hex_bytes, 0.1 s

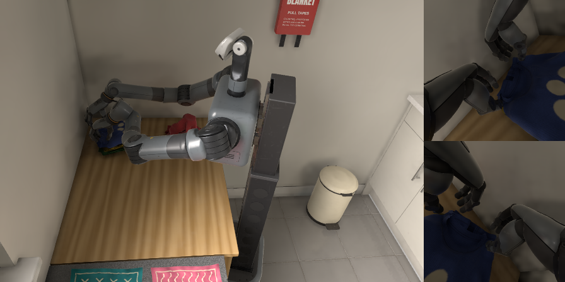R -502 1062 1330, -6 100 -4, -88 -7 -48, 29, tips 17 24 123, 26 69 125, 6 69 124, -15 69 121. L -448 1063 1229, -6 100 -4, 99 5 -12, 29, tips 17 -24 123, 26 -69 124, 6 -70 124, -15 -69 121. Base. Camera 1156, 5 65 76, 100 -8 0

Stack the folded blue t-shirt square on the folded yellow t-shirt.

8047F77C1800800800B3C8008008008008008008008008008008008008038067C6800800800B2A800800800800800800800800800800800800800800800
